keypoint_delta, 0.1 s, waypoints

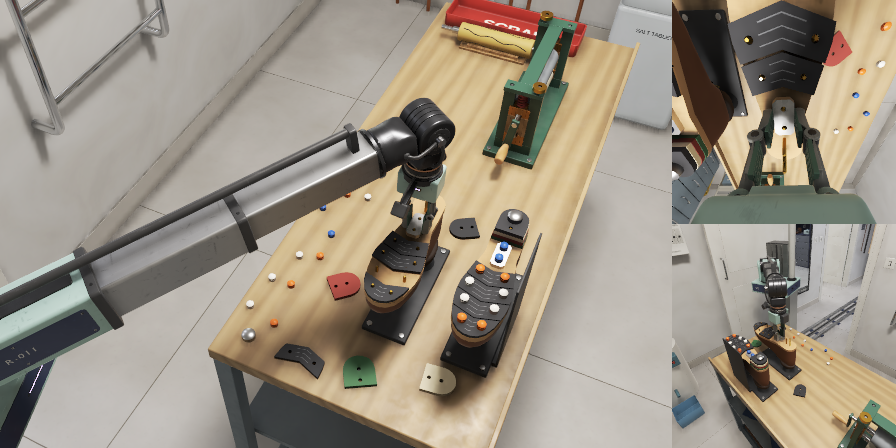R 137 1020 898, 0 100 0, -91 0 42, 25. Base. Camera 1210, -1 75 66, 100 1 0

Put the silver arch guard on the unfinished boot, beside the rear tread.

R501506500475500510521500490 B500500500
